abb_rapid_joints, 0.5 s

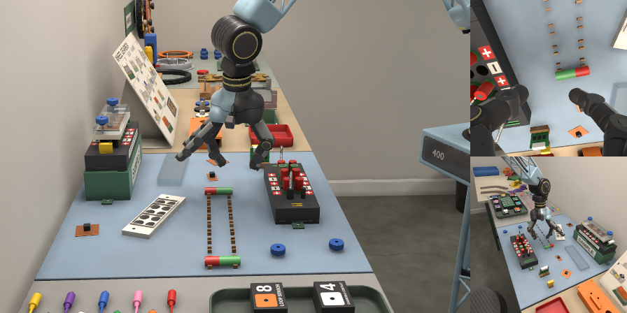R joints 43 26 25 117 -30 44 38, 558 -259 96, -8 -14 -99, 81 -58 2, 54, tips 0 -39 176, 30 123 158, 0 38 178, -30 125 157. Torso joints 477. Camera 1043 862 558, -37 -86 -35, -92 39 0
MoveAbsJ [43.4,26.4,24.9,117.2,-29.9,44.1,37.6], vmax, fine, tool0;
g_MoveTo 53.9;
Set_thumb [0.0,-39.2,176.1];
Set_index [30.3,123.4,158.2];
Set_middle [0.0,38.0,178.4];
Set_ring [-30.3,124.6,157.1];
Set_torso [477.1];

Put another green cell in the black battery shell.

MoveAbsJ [53.7,34.7,31.1,113.0,-28.4,38.2,15.6], vmax, fine, tool0;
g_MoveTo 74.8;
Set_thumb [0.0,-50.2,176.1];
Set_index [30.3,125.4,156.2];
Set_middle [0.0,48.0,178.4];
Set_ring [-30.3,123.8,157.7];
